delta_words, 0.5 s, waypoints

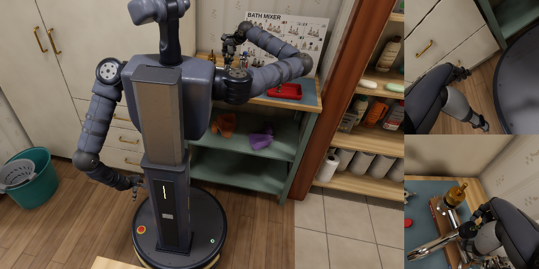R 142 704 1328, 0 100 0, -46 0 89, 26, tips 16 18 124, 15 75 125, 6 43 72, -10 40 64, -21 39 58. L -334 1264 901, 0 100 0, -16 0 -99, 96, tips 15 12 123, 21 -106 124, 4 -106 125, -13 -107 122, -28 -104 102. Base. Camera 1673, 1 68 73, 100 -1 0

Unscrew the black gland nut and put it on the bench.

R right 0 cw 58 open 1t501500500i500499500m500501499r500500500l500500500 L near 1 B500500500
